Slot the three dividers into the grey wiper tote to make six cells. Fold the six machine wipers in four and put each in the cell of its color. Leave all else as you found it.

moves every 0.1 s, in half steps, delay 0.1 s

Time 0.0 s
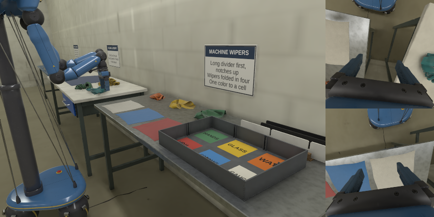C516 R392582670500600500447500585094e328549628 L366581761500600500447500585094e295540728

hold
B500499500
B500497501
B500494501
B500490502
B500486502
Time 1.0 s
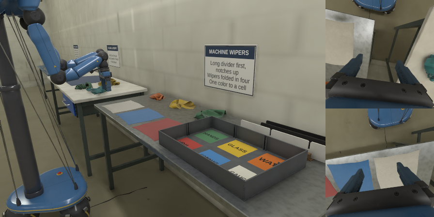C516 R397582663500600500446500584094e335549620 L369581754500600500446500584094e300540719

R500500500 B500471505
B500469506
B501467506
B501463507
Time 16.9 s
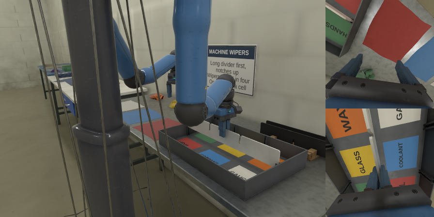C516 R561603488500600500415500448009e518550421 L517581579500600500419500559094e464540522

R499508498
R499508498
R500510500
R500510500
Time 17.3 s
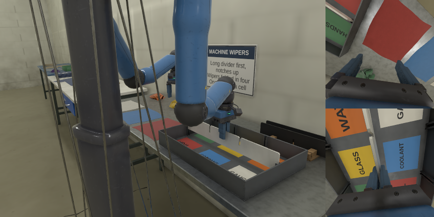C516 R561605488500600500415500448009e518550421 L517581579500600500419500559094e464540522

R500510500
R499510498
R499508498
R500508500
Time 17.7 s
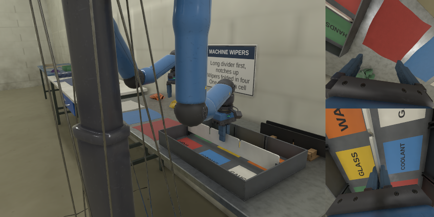C516 R561608488500600500415500448009e518550420 L517581579500600500419500559094e464540522

R500510500
R500510500
R500510500
R500508500
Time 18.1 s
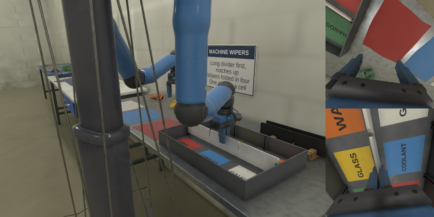C516 R561610488500600500415500448009e518550420 L517581579500600500419500559094e464540522

R500508500
R500510500
R500510500
R500508500
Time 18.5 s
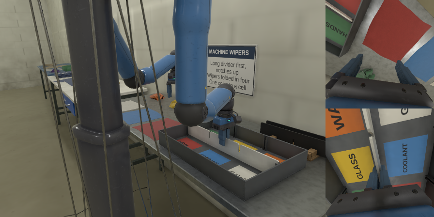C516 R561613488500600500415500448009e518550421 L517581579500600500419500559094e464540522

R500508500
R499510498
R499510498
R499510498
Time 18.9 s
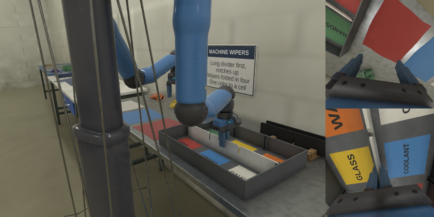C516 R561614488501600500415501448009e518550421 L517581579500600500419500559094e464540522

R500498500
hold
hold
hold
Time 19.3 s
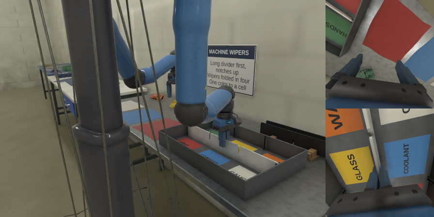C516 R561614488500600500415500448009e518550421 L517581579500600500419500559094e464540522

hold
hold
R497500500500500500521
hold
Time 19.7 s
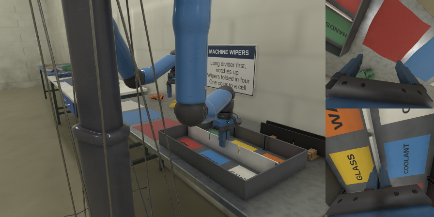C516 R561614488501600500415500448009e518550421 L517581579500600500419500559094e464540522

hold
hold
hold
hold
hold
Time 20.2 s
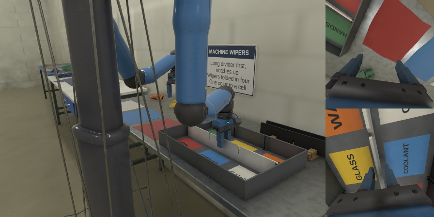C516 R561615488500600500415500448030e518550421 L517581579500600500419500559094e464540522

hold
R500486500
R502472499
R502458499
R503446500
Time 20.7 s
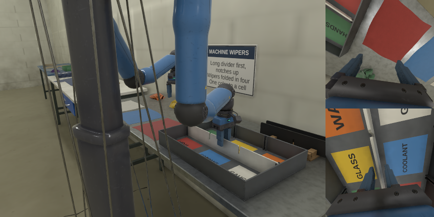C516 R561610488500600500415500448030e518550420 L517581579500600500419500559094e464540522

R515440503
R531446506
R556468511
R577490515
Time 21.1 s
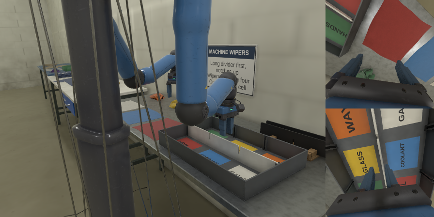C516 R566599489501600500415501447030e521551426 L517581579500600500419500559094e464540522

R588498516
R588500516
R588500516
R587498515
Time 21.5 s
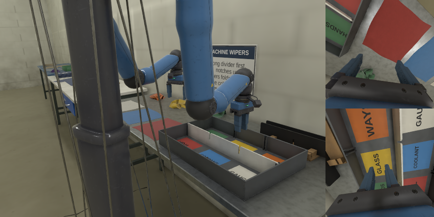C516 R585598492500600500415500448030e532550437 L517581579500600500419500559094e464540522

R587498515500498500500
R587500515
R588500516
R588498516
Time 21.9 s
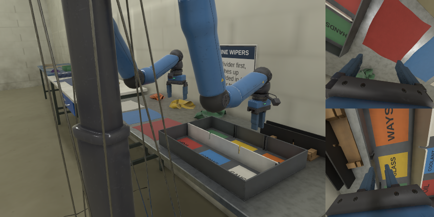C516 R602598495499600500415499447030e542547444 L517581579500600500419500559094e464540522

R586498517
R585498516
R587498515
R584500514
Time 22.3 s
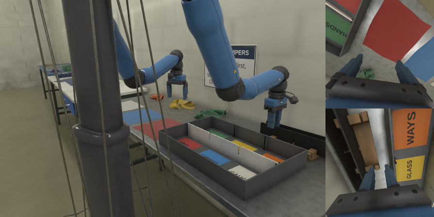C516 R624598499499600500415499447030e561537454 L517581579500600500419500559094e464540522

R570504513
R553508511
R529514504
R511516501
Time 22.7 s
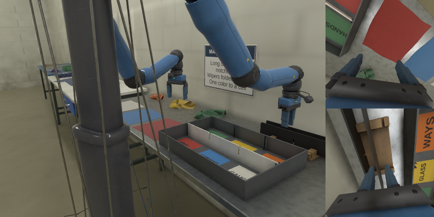C516 R637600502499600500415499447030e571529459 L517581579500600500419500559094e464540522

R503510500
R500502500
R497500500500498500500
hold
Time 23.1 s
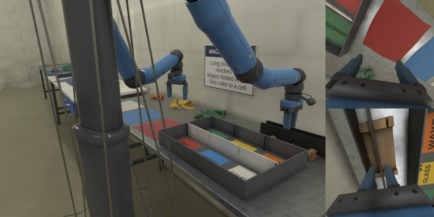C516 R639602502500600500415500447030e573527460 L517581579500600500419500559094e464540522

R500500500
hold
R500500500
R500506500
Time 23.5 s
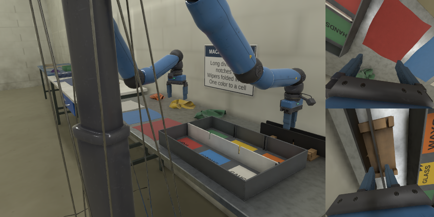C516 R639602502499600500416499446030e573527460 L517581579500600500419500559094e464540522

R500514500
R500524500
R500530500
R500532500500500497500
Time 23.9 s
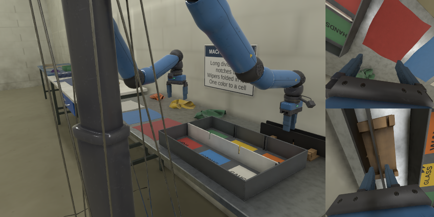C516 R639606502499600500416499446030e575525461 L517581579500600500419500559094e464540522

R500532500
R500526500
R500518500
hold
